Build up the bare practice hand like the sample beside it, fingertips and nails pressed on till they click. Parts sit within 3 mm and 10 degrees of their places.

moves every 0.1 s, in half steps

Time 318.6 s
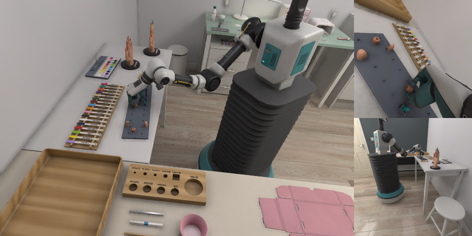C542 R460677471495599511408500462010t515529624i515563626m507544564r490542556l478541551e554655502

Rm500499507r500498506l501498505
Ri500501500m500500503l500500503
Rt500499500m500500502l500500503
Rm500500502r500500502l500500503
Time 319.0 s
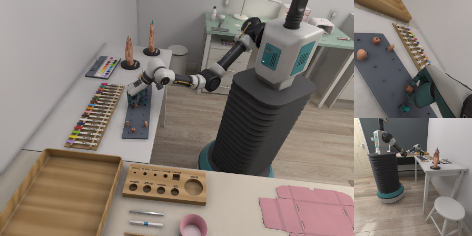C542 R460677471495599511408500462011t515528624i516565626m507543570r490540562l478540557e554655502

Rr500500502l500500502
Rm500500502r500500502
Rm500500502r500500502l501500501
R503492500498500499500m500500502r500500502
R502484501492500497500
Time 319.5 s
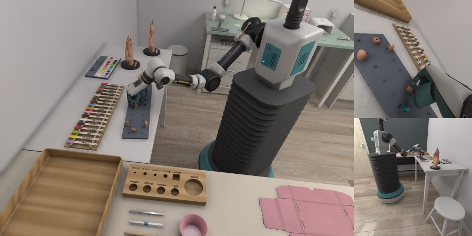C542 R460676471496599510408500462011t515528624i516565626m507543573r490540566l479540559e554655503

R500476503482500494500l500499501
R499476507467502487500
R497476510454502482500
R497478513444502477500
